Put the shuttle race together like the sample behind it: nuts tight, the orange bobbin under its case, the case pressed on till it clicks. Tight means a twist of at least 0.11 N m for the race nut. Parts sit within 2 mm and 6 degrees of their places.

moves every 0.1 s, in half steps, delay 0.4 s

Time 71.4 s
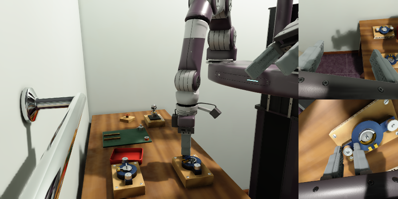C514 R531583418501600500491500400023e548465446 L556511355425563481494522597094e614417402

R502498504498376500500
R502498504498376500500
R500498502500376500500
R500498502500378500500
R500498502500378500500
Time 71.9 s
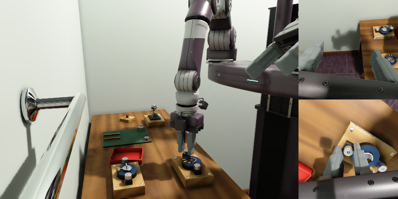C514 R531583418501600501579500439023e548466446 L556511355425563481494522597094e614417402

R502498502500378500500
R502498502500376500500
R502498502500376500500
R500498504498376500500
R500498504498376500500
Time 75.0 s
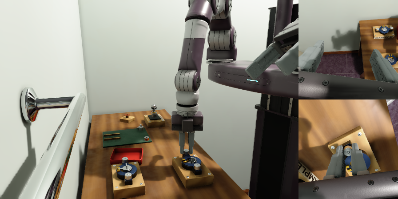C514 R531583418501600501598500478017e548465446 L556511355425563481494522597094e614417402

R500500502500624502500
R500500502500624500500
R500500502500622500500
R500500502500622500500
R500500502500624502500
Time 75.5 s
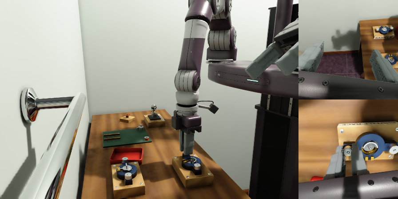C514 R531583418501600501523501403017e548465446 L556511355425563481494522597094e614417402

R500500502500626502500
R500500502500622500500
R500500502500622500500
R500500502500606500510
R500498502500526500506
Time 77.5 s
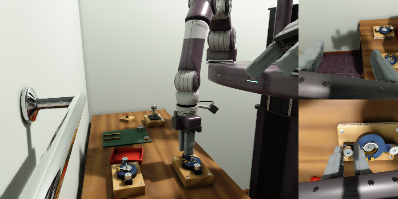C514 R531583418501600501544500410023e548466446 L556511355425563481494522597094e615417402

R502498504500376500500
R502498504500376500500
R500498502498376500500
R500498502498376500500
R500498502500378500500
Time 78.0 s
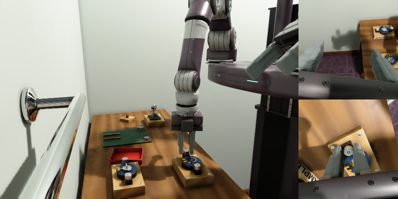C514 R531583418501600501600499501023e548466446 L556511355425563481494522597094e615417402

R502498502500378500500
R502498502500378500500
R502500504498376500500
R500500502498378500500
R500498502500384500489
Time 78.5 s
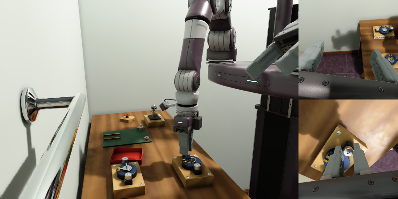C514 R531583418501600501542499591023e548465446 L556511355425563481494522597094e615417402

R500498502500426500500
hold
R502498504500496500492
hold
hold
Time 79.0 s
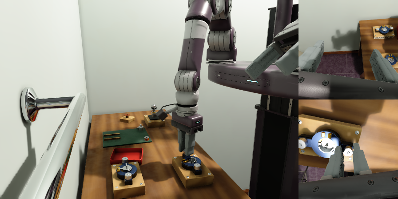C514 R531583418501600501438500578017e548466446 L556511355425563481494522597094e615417402

hold
hold
R502498504500550500500
R502498504500600500500
R502498504500624500500
R502498504502624500500
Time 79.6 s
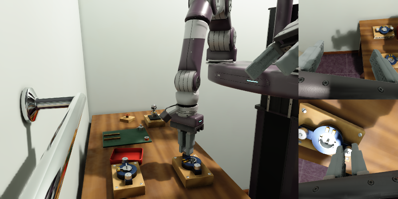C514 R531583418501600500429500570016e548466446 L556511355425563481494522597094e615417402

R502498504502624500500
R502498502502624500500
R502498502502624500500
R502498502500622500500
R502498502500624500500
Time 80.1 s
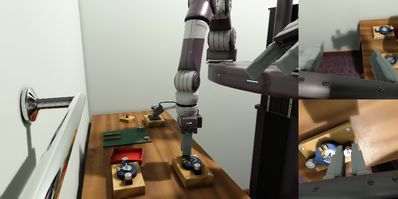C514 R531583418501600500511500599016e548465446 L556511355425563481494522597094e615417402

R500498502500624500500
R500498502500624500500
R500498502500622500500
R500498502500622500500
R500498502500624500500
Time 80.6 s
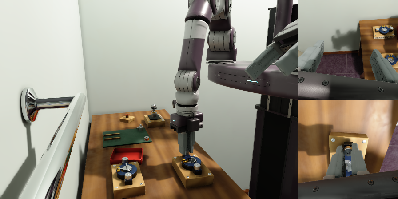C514 R531583418501600500595499533016e548465446 L556511355425563481494522597094e615417402

R500498502500624500500
R500498502502624500500
R500498502502622500500
R500498502500622502500
R500498502500624502500
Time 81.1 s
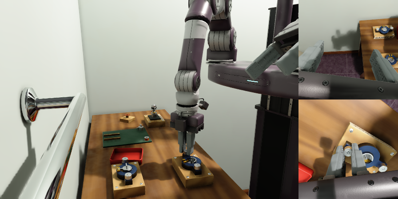C514 R531583418501600500571500429016e548465446 L556511355425563481494522597094e615417402

R500498502500622500500
R500498504500622500500
R500498504500622500500
R500498504502624502500
R500498504502624502500
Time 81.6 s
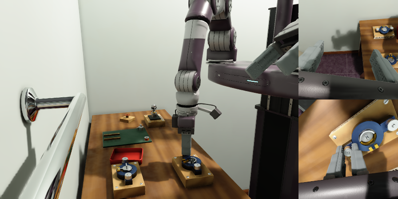C514 R531583418501600501467501406016e548466446 L556511355425563481494522597094e615417402

R500498504500624500500
R500498504500606500510
R500498504500524500506
R500498502500434500500
R502498502500386500500
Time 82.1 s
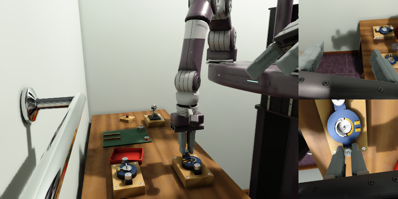C514 R531583418501600501401501489016e548466446 L556511354425563481494522597094e615417402

R502498502500376500500
R502498502498376500500
R502498502498376500500
R500498504500376500500
R500498504500376500500
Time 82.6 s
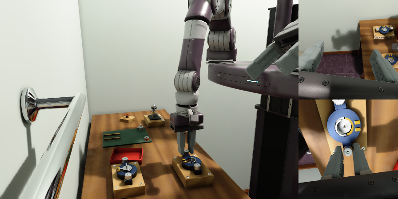C514 R531583418501600501406501466022e548466446 L556511355425563481494522597094e615417402

R500500502500376500500
R502500502500376500500
R502498502500376498500
R502498502500376498500
R500498502500376500500
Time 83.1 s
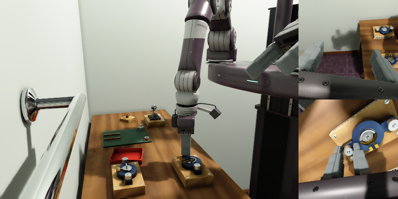C514 R531583418501600500490501400022e548465446 L556511355425563481494522597094e615417402

R500498502498378500500
R502498502498378500500
R502498504500376500500
R500498504500376500500e504504506 Le500500498
R500498502500376500500
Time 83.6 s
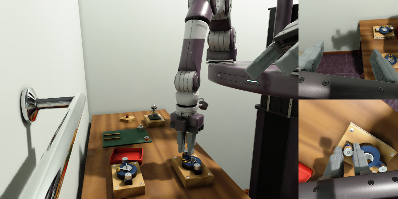C514 R531583418501600501585500448022e548466446 L556511355425563481494522597094e615417402

R502498502500378500500
R502498502500376500500
R500498502498378500500
R500498502498376500500
R500498502500376500500
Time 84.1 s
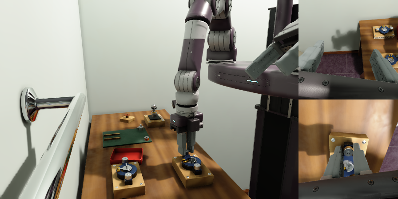C514 R531583418501600501584499554022e548466447 L556511355425563481494522597094e615417402

R502498504500378500500
R502498502500378500500
R502498502498386500490
R500500502498428500500
R500500504500472500500
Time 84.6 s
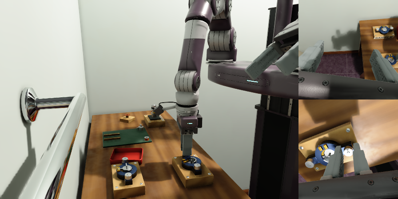C514 R531583418501600501487499599022e548466447 L556511355425563481494522597094e615417402

R500500504500496500493
R500500502500500500493
hold
hold
hold
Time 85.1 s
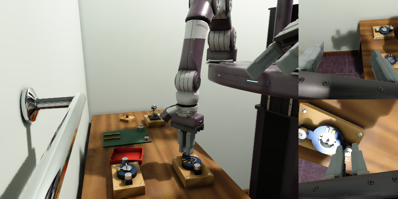C514 R531583418500600501429500570017e548466447 L556511355425563481494522597094e615417402

R500500502500550500500
R500500502500600500500
R500500502500622500500
R500500502500624500500
R500500502500624500500
R500500502500624500500
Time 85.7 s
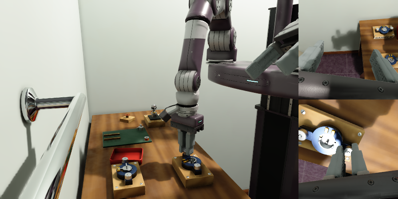C514 R531583418501600501438500579017e548466447 L556511355425563481494522597094e615417402

R500500502500624500500
R500500502502624500500
R500500502502624500500
R500500502500618500500
R500500502500590500500
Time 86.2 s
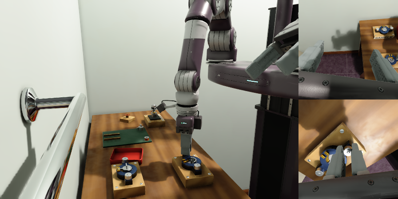C514 R531583418501600500543499590017e548466447 L556511355425563481494522597094e615417402

R500500502500560500500
R500500502500544500500
R500500502500542500500
R500500502500540500500
R500500502500544500500
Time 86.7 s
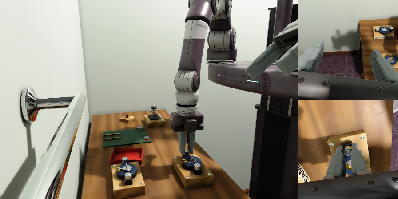C514 R531583418501600501600499509017e548466446 L556511355425563481494522597094e615417402

R500500502500574500500
R500500502500604502500
R500500502500618502500
R500500502500622500500
R500500502500624500500
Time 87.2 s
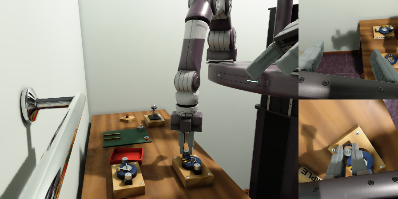C514 R531583418501600501595499469017e548466446 L556511355425563481494522597094e615417402

R500500502500626500500
R500500502500624500500
R500500502500622500500
R500500502500624500500
R500500502502624500500
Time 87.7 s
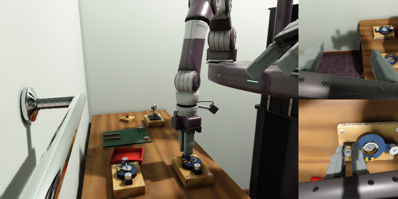C514 R531583418501600501523500403017e548466446 L556511355425563481494522597094e615417402

R500500502502622500500
R500500502500624500500
R500500502500624502500
R500500504500608502510
R500498504500526502506
